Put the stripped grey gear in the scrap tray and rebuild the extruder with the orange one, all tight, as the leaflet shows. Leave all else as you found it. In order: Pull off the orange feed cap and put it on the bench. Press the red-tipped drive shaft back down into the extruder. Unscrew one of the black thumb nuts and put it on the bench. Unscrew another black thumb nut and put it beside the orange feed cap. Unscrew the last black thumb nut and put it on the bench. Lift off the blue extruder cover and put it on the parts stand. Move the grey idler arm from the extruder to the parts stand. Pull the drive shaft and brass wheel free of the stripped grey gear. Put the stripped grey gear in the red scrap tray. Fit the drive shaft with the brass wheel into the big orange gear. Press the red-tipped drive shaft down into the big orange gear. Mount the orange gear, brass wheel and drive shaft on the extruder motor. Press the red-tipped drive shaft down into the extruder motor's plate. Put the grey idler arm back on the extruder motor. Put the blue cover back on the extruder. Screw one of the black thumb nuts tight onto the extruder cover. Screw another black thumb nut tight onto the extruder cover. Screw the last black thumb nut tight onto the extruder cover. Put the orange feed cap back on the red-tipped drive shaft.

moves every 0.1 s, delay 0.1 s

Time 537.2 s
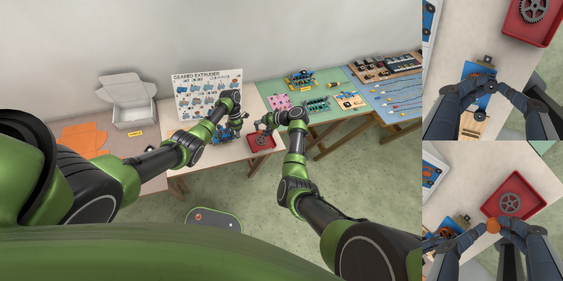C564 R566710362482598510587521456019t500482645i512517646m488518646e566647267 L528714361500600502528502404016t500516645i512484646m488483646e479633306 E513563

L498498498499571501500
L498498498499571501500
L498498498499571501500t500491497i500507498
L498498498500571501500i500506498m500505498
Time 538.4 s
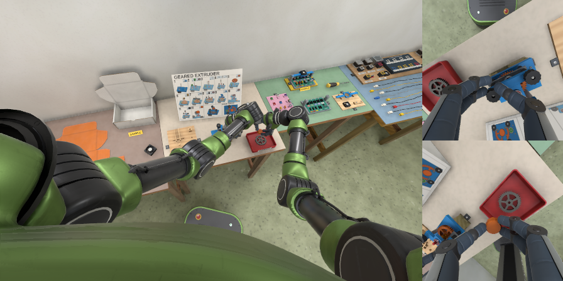C564 R566709364482598510587521456019t500482645i512517646m488518646e567647269 L527714360500600497410502543006t500511643i512490644m488485646e486638296 E513563

L505498510503572498500t500501501
L507498508503572498500t500502501i500498501m500502499
L509499506503572498500t500502501i500498501m500502499
L509499503502571498500t500502501i500498501
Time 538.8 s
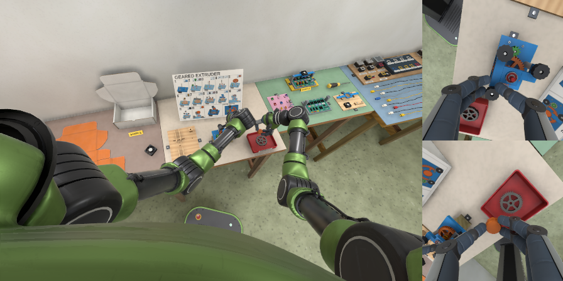C564 R567710363482598510587520456019t500482645i512517646m488518646e568647268 L527714361499600497469503595012t500514644i512488645m488482647e477647284 E513563

L507498501502569498500i500498501m500502500
L505498499502557498500i500501500m500501500
L502498499502538498500t500497499i500506498m500499500
Lt500499499i500507497m500498500
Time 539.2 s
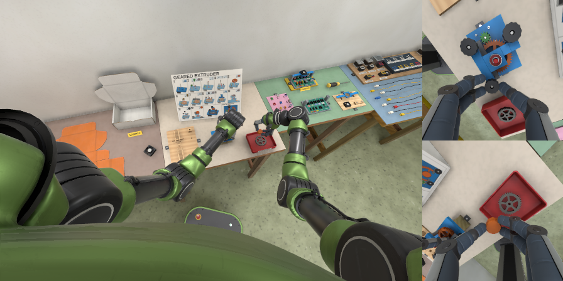C564 R566710362482598510587521456019t500482645i512517646m488518646e566647267 L528714361499600498544502590021t500518646i512478649m488482647e467651278 E513563

L499499501501507499500t500501499i500506497m500496500
L499499501t500502499i500504497m500495500
Lt500502499i500501498
Lt500502500m500499500
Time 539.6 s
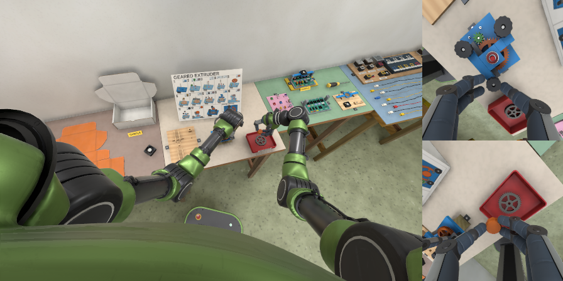C564 R566710362482598510587521456019t500482645i512517646m488518646e566647267 L528713361499600499549501587026t500521645i512478647m488478647e467651278 E513563

Lt500502500i500501499
L499499499500497500500i500501499
L498499499500480500500
L498499499500460500500
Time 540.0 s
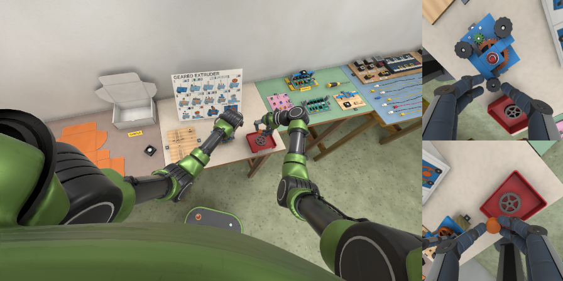C564 R566710362482598510587521456019t500482645i512517646m488518646e566647267 L528713361499600499548501588028t500523645i512477646m488478647e467651278 E513563

L499498499500444500500
L499497500501435500500i500500501
L500497500501431500500
L499498500501429500500
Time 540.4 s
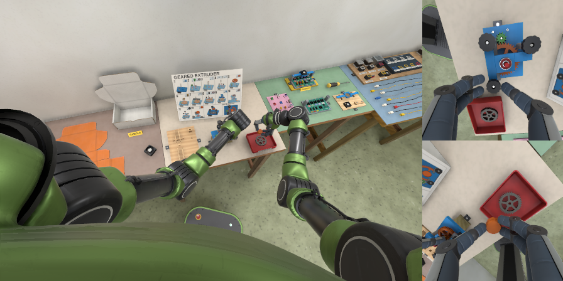C564 R566710362482598510587521456019t500482645i512517646m488518646e566647267 L528713361501600498479502598028t500523645i512478647m488478647e473649281 E513563

L499498500501429501500
L499498500501429501500
L499498499500430501500
L498499499500430501500
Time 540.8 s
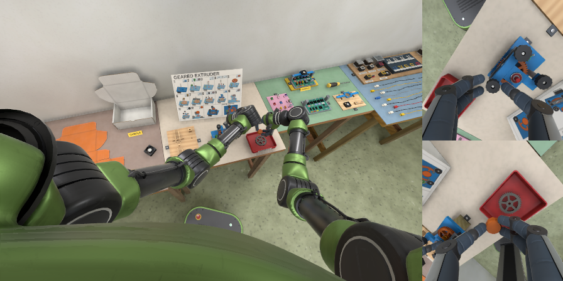C564 R566710362482598510587521456019t500482645i512517646m488518646e566647267 L528713361502600499415502552028t500523645i512478647m488478647e483641290 E513563

L498499499500430501500
L498498498500430501500
L498498498500430500500
L498498498500429500500
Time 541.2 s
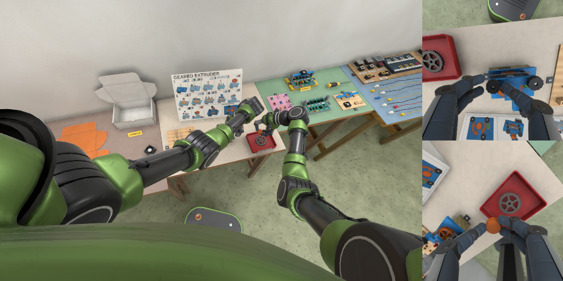C564 R566710362482598510587521456019t500482645i512517646m488518646e566647267 L528713361501600501401501485028t500523645i512478647m488478647e489632300 E513563

L498498498499429500500
L498497498499429500500
L498498498499430500500
L498498497499430500500
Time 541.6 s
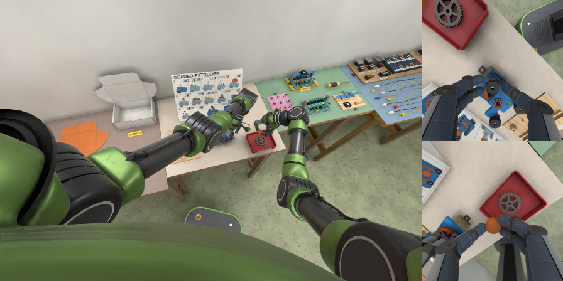C564 R566710362482598510587521456019t500482645i512517646m488518646e566647266 L528713361501600502442502418028t500523645i512478647m488478647e490622310 E513563

L498498497499430500500
L498498498500429499500
L499498498500429499500
Ri500496499m500493498 L499499498500429499500
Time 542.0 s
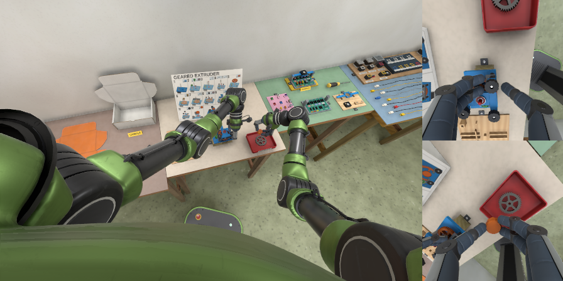C564 R566710362482598510587521456019t500482645i512517646m488518646e566647266 L528713361499600502519502402028t500523645i512478647m488478647e482629308 E513563

L499499498499430499500
L500499498499430499500
L500499499500430499500
L500499499500430499500
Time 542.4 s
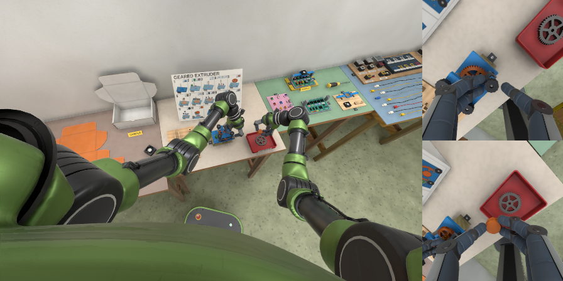C564 R566710362482598510587521456019t500482645i512517646m488518646e566647266 L528713361498600501589502454028t500523645i512478647m488478647e471643294 E513563

L499499499500430499500
L499500499500430499500
L500500499501430499500
L500501499501432499500t500499500i500502500m500502500
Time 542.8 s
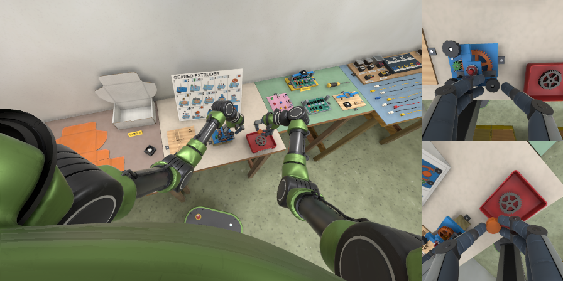C564 R566710362482598510587521456019t500482645i512517646m488518646e566647267 L528713361498600499595502532028t500523645i512478647m488478647e466650283 E513563

L501500500502447499500t500496500i500506500m500505500
L501499500501467499500m500505500
L501499499t500496500m500504500
Lt500496499i500504499m500504499
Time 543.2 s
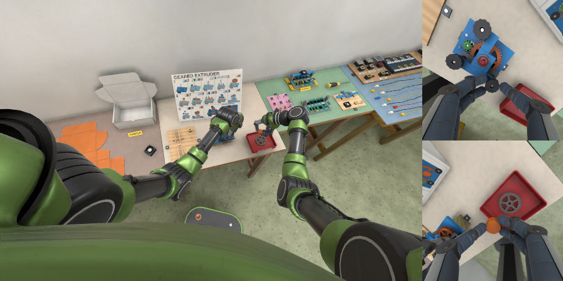C564 R566710362482598510587521456019t500482645i512517646m488518646e566647267 L528713362500600499571501571021t500520645i512482647m488482647e465651279 E513563

Lt500490496i500509496m500508497
Lt500492497i500508497m500506498
Lt500494498i500506498m500504499
Lt500493498i500506498m500504499
